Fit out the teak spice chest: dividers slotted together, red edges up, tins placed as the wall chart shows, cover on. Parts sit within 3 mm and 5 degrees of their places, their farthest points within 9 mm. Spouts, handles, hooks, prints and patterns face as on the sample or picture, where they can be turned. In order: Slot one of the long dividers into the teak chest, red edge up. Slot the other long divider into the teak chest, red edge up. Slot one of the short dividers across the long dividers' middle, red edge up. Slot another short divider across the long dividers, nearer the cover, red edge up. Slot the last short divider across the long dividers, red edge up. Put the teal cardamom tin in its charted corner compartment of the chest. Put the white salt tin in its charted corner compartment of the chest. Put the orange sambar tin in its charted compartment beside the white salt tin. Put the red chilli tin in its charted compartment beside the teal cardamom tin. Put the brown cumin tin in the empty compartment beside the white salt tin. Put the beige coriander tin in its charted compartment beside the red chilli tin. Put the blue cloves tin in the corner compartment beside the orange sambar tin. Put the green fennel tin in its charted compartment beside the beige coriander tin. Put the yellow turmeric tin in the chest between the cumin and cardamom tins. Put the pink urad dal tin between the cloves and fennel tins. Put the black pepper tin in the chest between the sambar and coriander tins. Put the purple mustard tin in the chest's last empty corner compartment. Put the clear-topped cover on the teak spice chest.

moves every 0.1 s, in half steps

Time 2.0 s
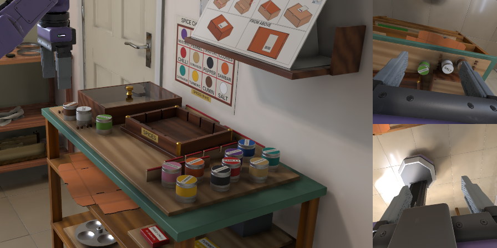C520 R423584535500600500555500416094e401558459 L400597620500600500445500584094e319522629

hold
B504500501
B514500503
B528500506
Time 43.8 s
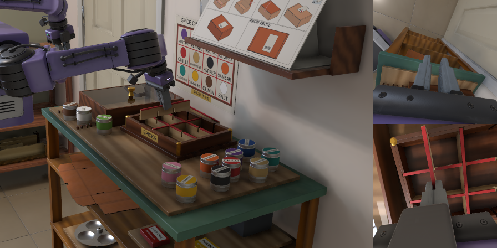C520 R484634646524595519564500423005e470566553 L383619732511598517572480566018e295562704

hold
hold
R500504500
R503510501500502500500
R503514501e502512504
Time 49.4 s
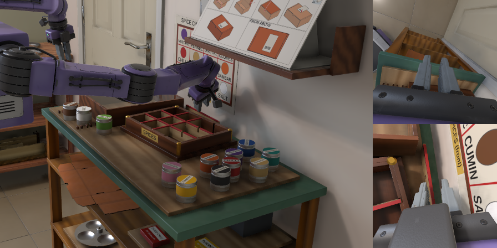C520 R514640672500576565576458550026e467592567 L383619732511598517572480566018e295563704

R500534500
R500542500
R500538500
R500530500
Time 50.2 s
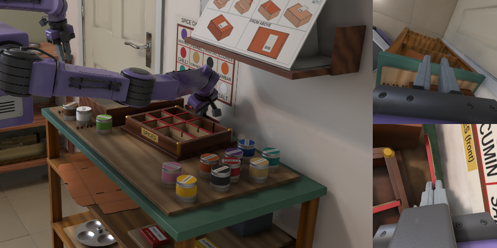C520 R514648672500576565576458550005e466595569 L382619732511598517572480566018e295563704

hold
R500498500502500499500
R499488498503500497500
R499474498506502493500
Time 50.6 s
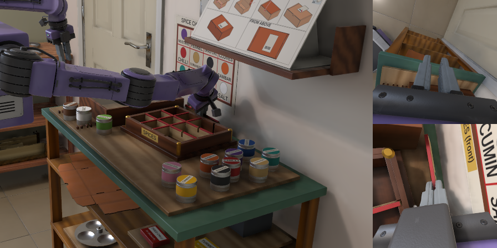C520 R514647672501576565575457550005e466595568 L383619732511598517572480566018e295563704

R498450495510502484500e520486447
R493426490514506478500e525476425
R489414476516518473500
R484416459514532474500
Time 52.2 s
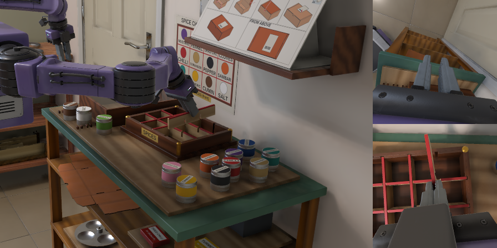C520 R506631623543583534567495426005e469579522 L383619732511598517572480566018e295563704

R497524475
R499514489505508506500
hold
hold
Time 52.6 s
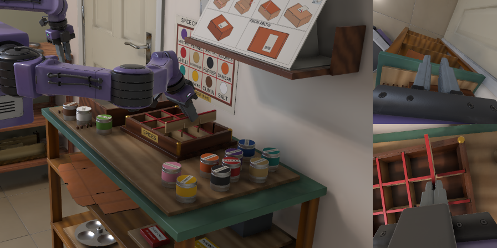C520 R506633621542584535564500423005e468580519 L383619732511598517572480566018e295563704

hold
R499502498498502501500
R498504496496502502500
R498506496
R499508498
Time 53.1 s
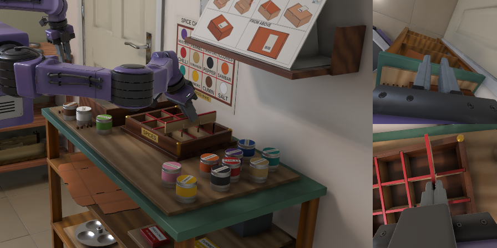C520 R506634620542585533563500422005e469580520 L383619732511598517572480566018e295562704

R500512500
R500516500
R500520500
R500526500
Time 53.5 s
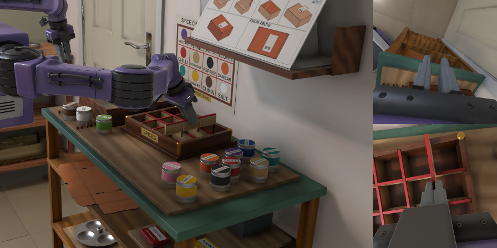C520 R506636620542585533563499422005e469581520 L383619732511598517572480566018e295562704

R499534498
R499540498
R501546497
R502548499
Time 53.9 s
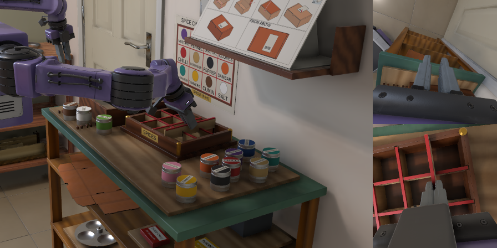C520 R506640620542584534563499422005e469582520 L382619732511598518572480566018e295562704

R502542499
R501532497
R499522498
hold
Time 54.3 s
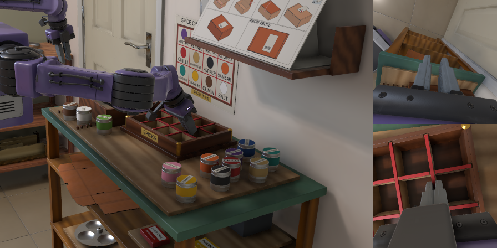C520 R506644620542585533563500422005e469583521 L382619732511598517572480566018e295563704

hold
hold
R499506498
R499504498500500500513
R499502498
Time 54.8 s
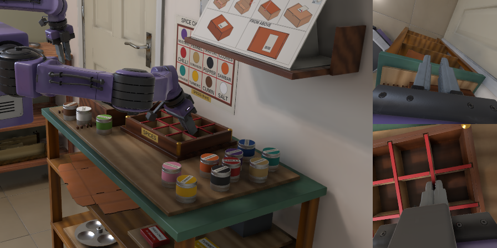C520 R506645620542585533563499422005e469583521 L382619732511598517572480566018e295563704

hold
hold
hold
hold
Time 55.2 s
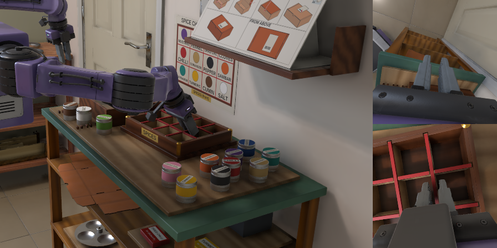C520 R506645620542585533563499422018e469583521 L382619732511598517572480566018e295563704

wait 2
R500498500
R500488500
R500472500
R504450498500502500500
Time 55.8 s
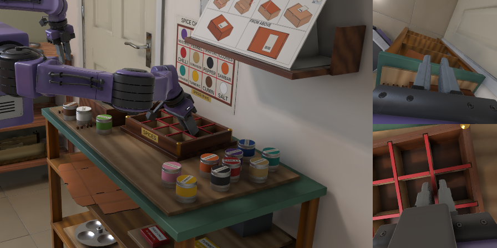C520 R506644620542585533563499422018e469582521 L383619732511598517572480566018e295562704

R508434494500504500500e498484496
R525438482497512497500e499488498
R547454468493522494540
R579474447491534491540
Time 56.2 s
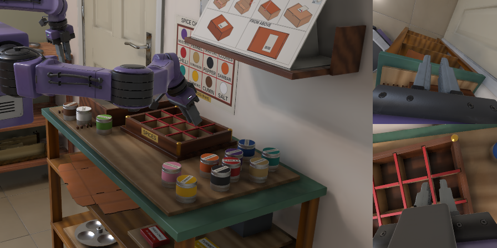C520 R509635618544585530559498419035e469580520 L382619732511598517572480566018e295562704

R604488429492544486533
R625496412493552485500
R636498403495554485500e500502500
R641498399500552485500e501510497
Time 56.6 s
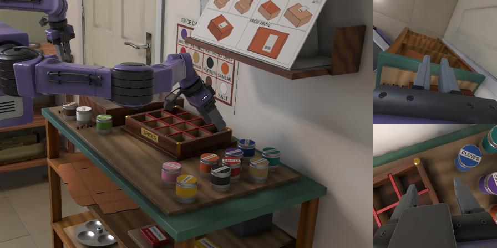C520 R526633606555582514537491407068e469579520 L383619732511598517572480566018e295563704

R642500398504550485500
R642500398508546488500
R639502399513542490500
R624502411514536492500
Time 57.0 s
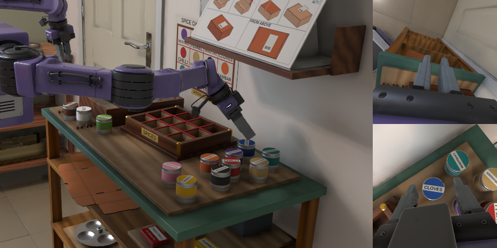C520 R548633591562578501511493401068e469580520 L383619732511598517572480566018e295562704

R604506424515528493500
R574512446511520495500
R548518465
R525516482504506498500
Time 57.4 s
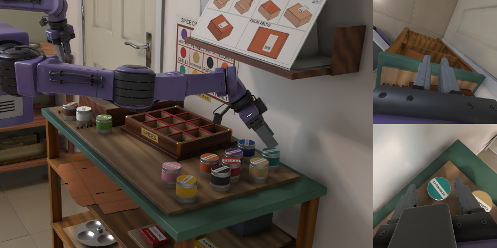C520 R562635581564577498498499400068e469581522 L383619732511598517572480566018e295562704

hold
hold
R502500499
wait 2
R500508500
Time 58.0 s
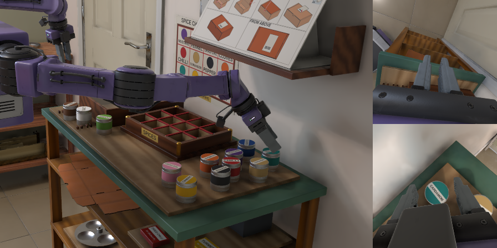C520 R564636579564576498497500400068e469581522 L383619732511598517572480566018e295562704

R500518500e497512499
R500528500501498502500
R500532500
R500528500
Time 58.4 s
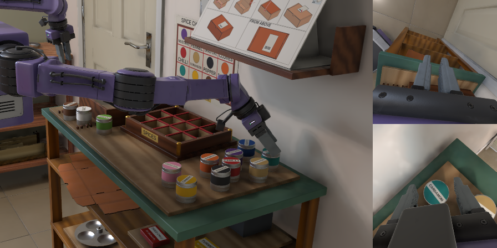C520 R564639579564577498497500400068e469583522 L383619732511598517572480566018e295562704

R498522501500500500500
hold
R498506501500500500472
R500502500
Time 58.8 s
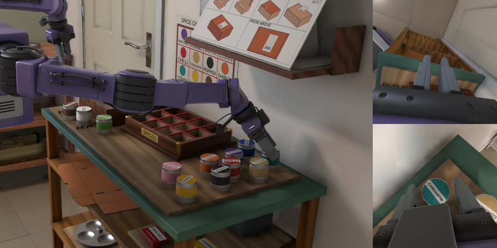C520 R564642579564577498497500400067e470584523 L383619732511598517572480566018e295562704

hold
hold
R500498500
R498488501502500495500
R496472500503500488500
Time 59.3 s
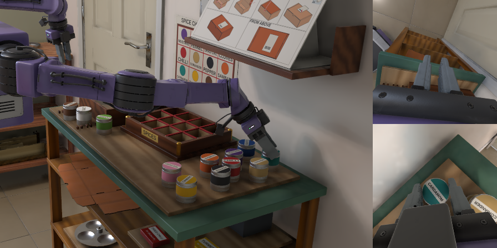C520 R564642580564577499498500400049e469584522 L383619732511598517572480566018e295562704

R488442499504500476500
R478416501507496466500
R458400510509488461500
R440402523510478460500
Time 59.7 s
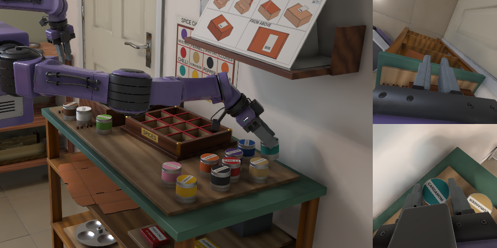C520 R561631580575566502500503400049e467581515 L383619732511598517572480566018e295562704

R415422541510462469500
R397448558509450481500
R383472571503438492500
R374486579500432500500
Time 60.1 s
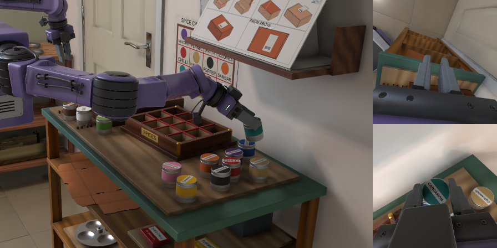C520 R547621587580555523523507403049e460581503 L383619732511598517572480566018e295562704

R370494586497428503500
R367498589495428504500
R366500592494426507500
R366500592493426508500
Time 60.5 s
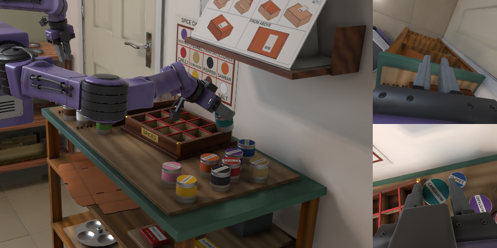C520 R526620601565557549557505418049e456580497 L383619732511598517572480566018e295562704

R367500594490426507500e505502502
R365500594490426507500e514500516
R364500597487426506500e522498529
R362500598487424506500e531494543
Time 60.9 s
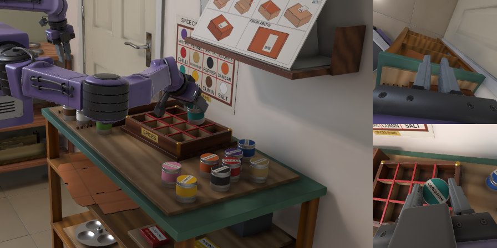C520 R506620615540563567584504446049e458580499 L383619732511598518572480566018e295563704

R360500599484424503500
R360500599481426502500
R362500598480426500500
R365502594480430500500
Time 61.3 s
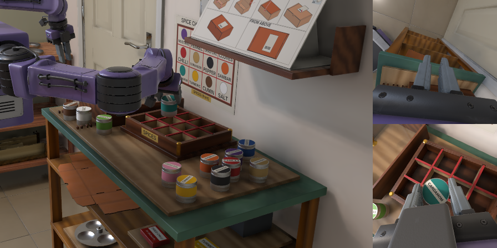C520 R485620630512570571598502482049e464578509 L383619732511598518572480566018e295562704

R381514581482438499500e539492594
R400526565486450498500
R430532545490466498500
R457530526495480498500
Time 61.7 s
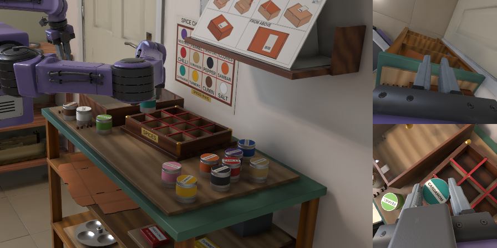C520 R468624642492576565599500511049e469577522 L382619732511598517572480566018e295562704

R479522512497490499500
hold
hold
hold
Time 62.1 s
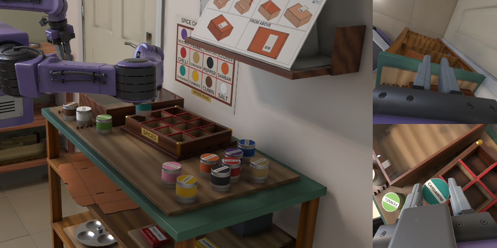C520 R465626643490576564599500516049e470578525 L383619732511598518572480566018e295562704

hold
R500510500500498500500
R497522499
R497538499
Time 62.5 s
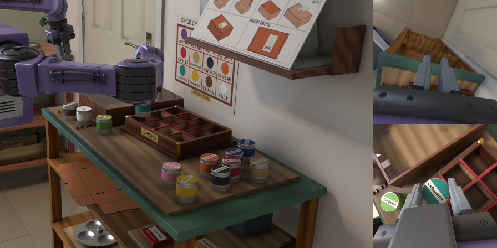C520 R465628643489577563599500517049e470578525 L383619732511598517572480566018e295562704

R499548498
R500552500
R500548500
R500538500
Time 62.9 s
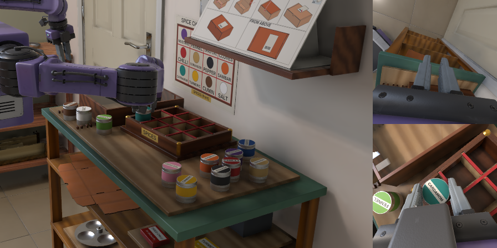C520 R465636643489576564599500517049e470580526 L383619732511598517572480566018e295562704

R500526500
hold
hold
R499502498
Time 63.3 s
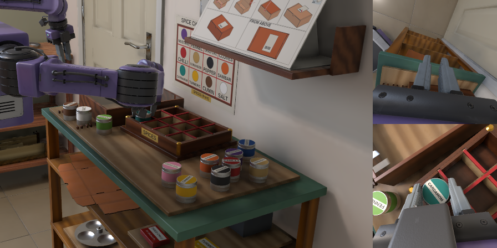C520 R465638643489576564599500517049e470581526 L383619732511598517572480566018e295562704

Re498510501
hold
hold
hold
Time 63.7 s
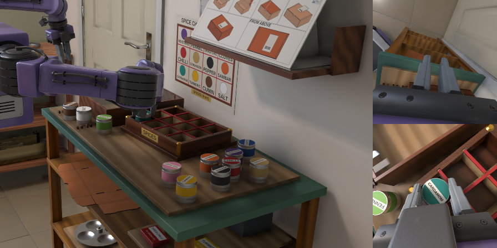C520 R465638643489576564599500517049e470582526 L383619732511598517572480566018e295562704

hold
R500502500500500500514
hold
R500500500
hold
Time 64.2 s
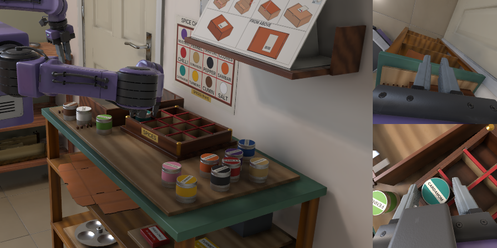C520 R465639643489576564599500517063e470583526 L383619732511598517572480566018e295562704

R500496500
R500488500
R500478500
R500470500
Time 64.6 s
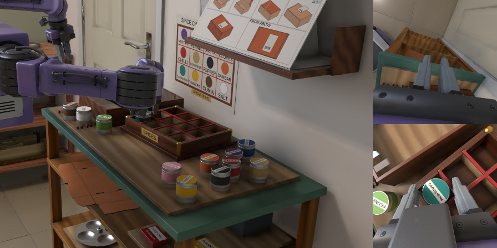C520 R465637643489576564599500517063e470582525 L383619732511598517572480566018e295562704

R498468501500498500497
R494474501497496499500
R487486501497492497500
R466494507491484491500
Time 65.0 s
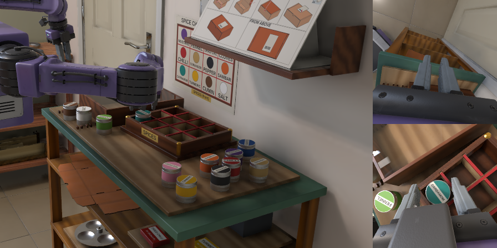C520 R464633643488577562598499519060e470580526 L383619732511598517572480566018e295562704

R442498513487472486500
R410498519480454480500
R382500525474438477500e510474594
R361500528471424474500e506474618
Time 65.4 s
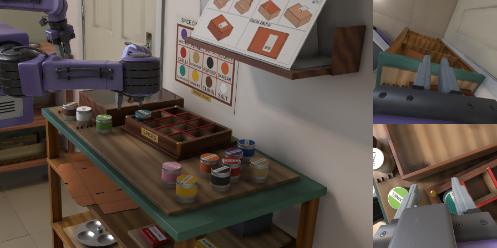C520 R450633647483585550590493543060e472577534 L383619732511598518572480566018e295562704

R349500531470416477500e497472638
R347498530469412481500e486474647
R350500529471414485500e474480650
R368504525476424491500e468492633
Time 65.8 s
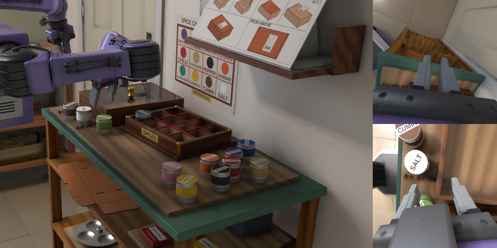C520 R427633651475593525561495579060e471573556 L383619732511598518572480566018e295563704

R391508521482436495500e466498610
R423514515488456499500e475508575
R451518509493472499500
R475516503
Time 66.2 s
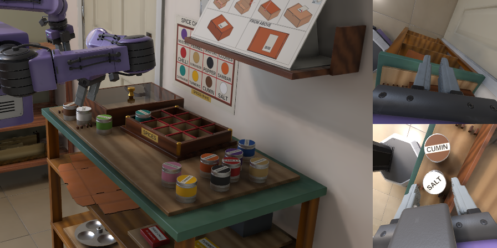C520 R415635654472595512539500592060e466574571 L382619732511598517572480566018e295562704

R489510501
R496504500500498500500
hold
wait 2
R500508500500498500500
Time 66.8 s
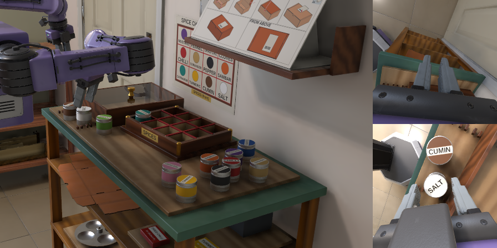C520 R414636654472595512538500593060e466574572 L383619732511598517572480566018e295562704

R502518499
R500530500
R500536500
R500534500
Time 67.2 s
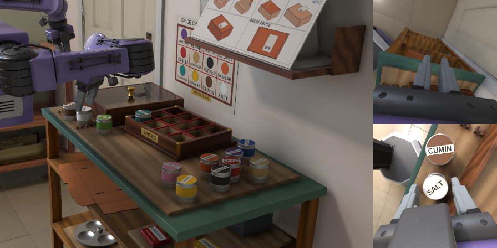C520 R414640654471595511537500593060e466576573 L383619732511598517572480566018e295562704

R502526499
hold
R500506500500500500479
hold
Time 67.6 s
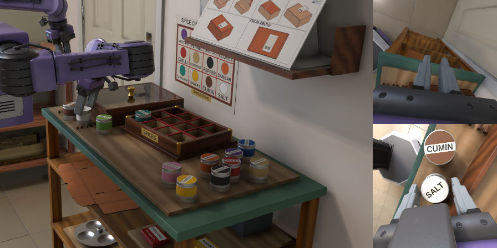C520 R414643654471595511537500593055e466577573 L383619732511598517572480566018e295562704

hold
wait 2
R499488498
R499472498e502494495
R504440498500504500500
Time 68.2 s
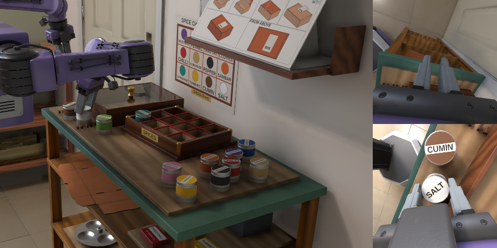C520 R414642654471595511537500593049e466577573 L383619732511598517572480566018e295562704

R511414495500508500500
R529398482500524500500
R549402469500546500500e515436432
R582424449500574500500e523444395
